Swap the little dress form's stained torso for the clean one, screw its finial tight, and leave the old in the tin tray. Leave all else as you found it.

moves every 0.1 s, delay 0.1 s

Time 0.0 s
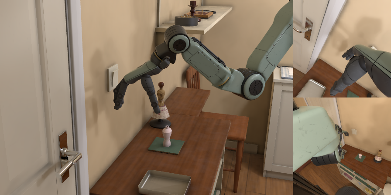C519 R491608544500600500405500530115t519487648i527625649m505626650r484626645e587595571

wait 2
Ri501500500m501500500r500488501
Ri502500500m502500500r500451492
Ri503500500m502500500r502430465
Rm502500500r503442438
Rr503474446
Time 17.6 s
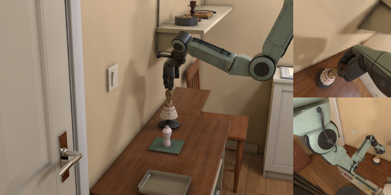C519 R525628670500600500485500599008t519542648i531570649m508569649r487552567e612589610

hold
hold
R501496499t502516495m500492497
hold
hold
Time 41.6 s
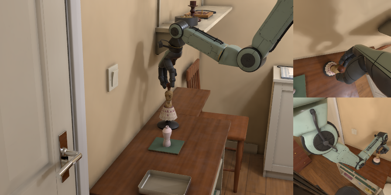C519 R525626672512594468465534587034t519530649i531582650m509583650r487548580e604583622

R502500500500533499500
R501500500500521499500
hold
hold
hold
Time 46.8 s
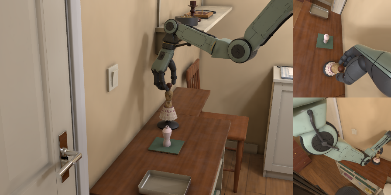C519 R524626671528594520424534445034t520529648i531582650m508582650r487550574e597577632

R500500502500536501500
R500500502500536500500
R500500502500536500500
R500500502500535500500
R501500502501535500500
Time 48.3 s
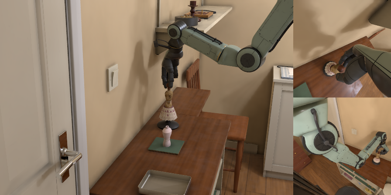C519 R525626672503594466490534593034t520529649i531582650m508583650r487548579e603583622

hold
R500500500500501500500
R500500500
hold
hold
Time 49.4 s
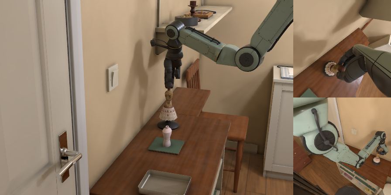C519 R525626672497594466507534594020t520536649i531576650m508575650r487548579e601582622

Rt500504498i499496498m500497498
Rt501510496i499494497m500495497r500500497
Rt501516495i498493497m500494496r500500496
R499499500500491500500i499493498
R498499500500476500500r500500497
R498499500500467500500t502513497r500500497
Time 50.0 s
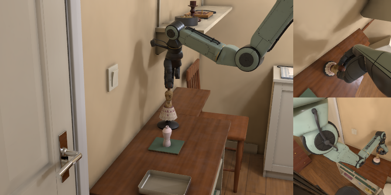C519 R525626672499594466502534594018t519537648i531574649m508574649r487548576e602582622

R498499500500464500500r500500497
R498499499500463500500r500501497
R498499499500463501500r500501497
R498499499500464501500
R498499498500464500500r500501497
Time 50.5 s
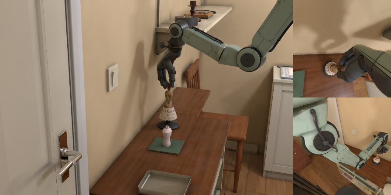C519 R525626672521594473443534574018t520537648i531574650m508574649r487549571e604583623

R498499498500464500500
R499499498499464501500
R499499498499464501500m499494498r499502499
R499499498500464500500
R500499498500464500500
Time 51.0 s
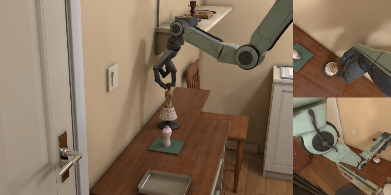C519 R524626672533594493408534520018t520537648i531574650m508574649r487551568e603581627

R500500497500463500500
R500500497500463500500
R501499498499464500500
R501499498499464500500
R501500498500464500500
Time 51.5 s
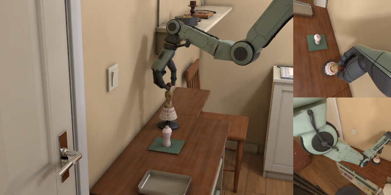C519 R524626671530594516417534456018t520537648i531574650m507574649r486552567e598578631

R502500498500464500500
R502499498500464499500t500514496
R502499498500463499500
R502499499499463500500
R502499499499472500500
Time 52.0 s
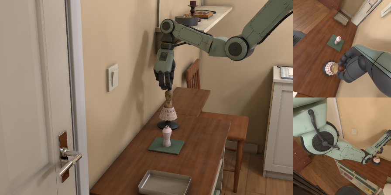C519 R525626671512594532466535413018t520537648i531574650m507574649r486552567e593574633

R501499499500487499500
hold
hold
R500499500500501500500t500510497i499495498m500496498
Rt500503499i500498499m500499499
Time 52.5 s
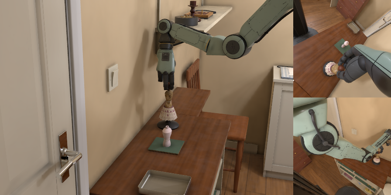C519 R525626671504594534489534407018t520537648i531574650m507574649r486552567e591572634

R500499499500502500500t500499500i500501500m500501500
R500500499500506500500
R499500500500518500500t500499500i500501500
R498500501500530500500i500501500m500501500
R498500501500535500500t500498500i500503500m500503500
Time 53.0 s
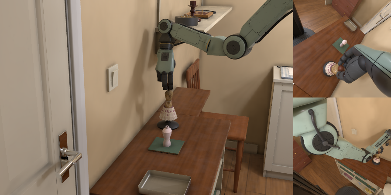C519 R524626671509594533476534409021t519535648i531575650m507575650r486552567e592573633

R499500501500536501500t500494500i500507500m500507500r500499503
R499500502500536501500t500493500r501497507
R499500502500536500500t500497500i499504500r501497508
R499500502501536500500r500498508
R499500502501536500500m501501500
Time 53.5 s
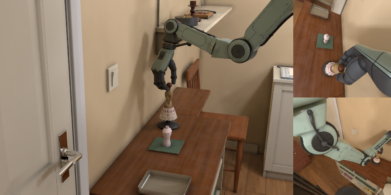C519 R524626671528594520424534445035t519528648i531583650m507582650r487549574e597577632

R499500501500536500500t500501500r500500503
R500500501500536500500
R500500502501536500500r500500501
R500499502501536501500
R501500502500536501500
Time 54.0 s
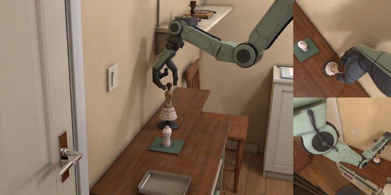C519 R524626672535594497406535507034t519529648i530583650m508583650r487548579e602581628

R501500502500536500500
R501500502500536500500
R501501501500536500500
R501500501501536499500
R502500501501535499500
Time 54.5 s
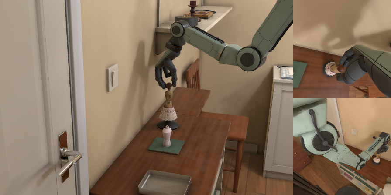C519 R525626672524594475433534565034t519529648i530583650m508583650r486548579e604583624

R502500501500536500500
R502500500500536500500
R502500500500536499500
R502500500500533499500
R501500500500520500500
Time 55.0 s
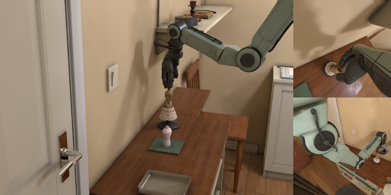C519 R525626672503594466490534593034t519530648i530583650m508583650r486548579e602583622

hold
hold
hold
Rt500503500i500497500m500497500
Rt500506500i500494500m500494500
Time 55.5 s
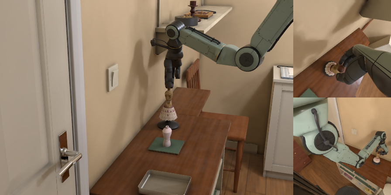C519 R525626672497594466507534594034t519530648i530583650m508583650r486548579e601582622

Rt500509500i500491500m500491500
Rt500504500i500496500m500497500
Rt500503499m500499499r500500499
Rt501508498i500498499m499498499r500500497
Rt501514496i499495498m499495498r500500496
hold
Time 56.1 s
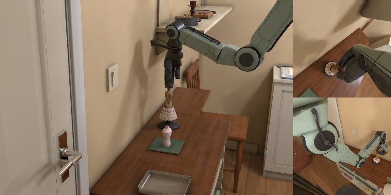C519 R525626672497594466507534594021t520536648i531576650m508576649r486548578e601582622

R500499501500492500500t501514496i499493498m500494498r500500497
R499499501500477500500r500500497
R498499501500467500500r500501497
R498499500500464500500r500501497
R498499499500463500500r500501497
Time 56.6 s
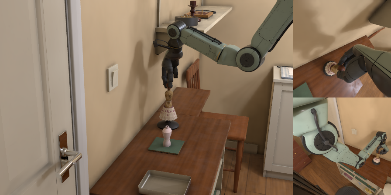C519 R525626672508594466479535592018t520537648i531575649m508575649r486549573e603583622

R498499499500463501500
R498499499500463501500r500501497
R498499499500463501500
R498499499500463500500
R498499498500464500500r500501499
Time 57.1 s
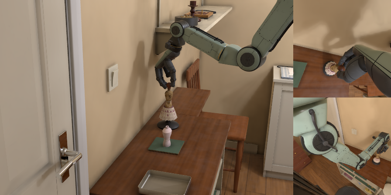C519 R525626671528594480425534556018t520537648i531575649m508575649r486550568e604583624

R499499498499464501500
R499499498499463501500
R499499498499463500500
R500499498500464500500
R500499497500464500500
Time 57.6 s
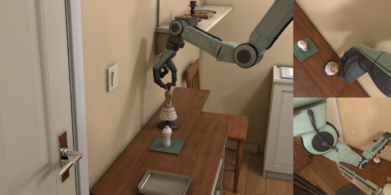C519 R525626671534594503406534493018t520537648i531575649m508575649r486551568e601580628

R500499497499464500500
R501499498499464500500
R501499498500463500500
R501499497500463499500
R502499498500464499500
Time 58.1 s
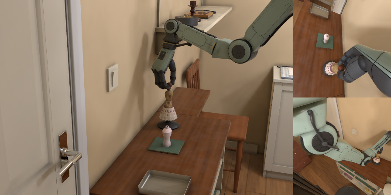C519 R525626671524594524433534435018t520537648i531575649m508575649r486551568e596576632

R502499498500464500500
R502499498499464500500
R502499499499472499500
R501500499500487499500t500513497
hold
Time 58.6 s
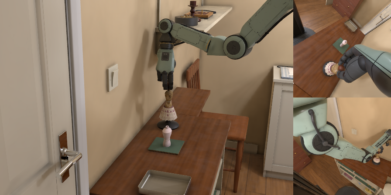C519 R525626671505594534486534407018t520537648i531575649m508575649r486551568e591573634

hold
hold
Rt500507498i500497499m500497499
Rt501500500i500501500m500499500
R500499499500502500500t500499500m500501500
R500499500500506500500i500501500
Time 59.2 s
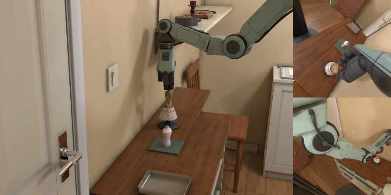C519 R525626671504594534488534407020t519536648i531575649m508575649r486551568e591572633

R499500500500518500500t500500499i500501500m500501500
R499500501500530500500t500499500i500502500m500502500
R499500501500535500500t500495500i500505500m500505500r500500501
R498500501500536500500t501495500m500506500r500498506
R498500502500536501500r500499506
